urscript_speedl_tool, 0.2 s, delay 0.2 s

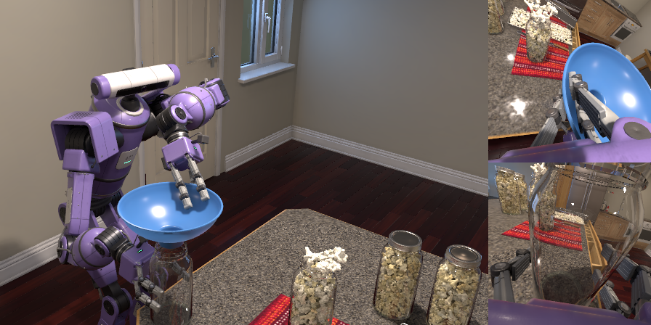R -144 901 1189, 81 23 -54, -55 1 -83, 112. L -94 676 1287, 35 65 -67, -41 -54 -74, 11. Camera 1005, 2 40 92, 100 -5 0

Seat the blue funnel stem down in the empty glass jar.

speedl(in_tool([0.000, 0.000, 0.000, 0.00, 0.00, 0.00]), a=5) # right
rq_move(48) # right
speedl(in_tool([-0.009, -0.016, 0.015, 0.00, 0.00, 0.00]), a=5) # left
rq_move(254) # left
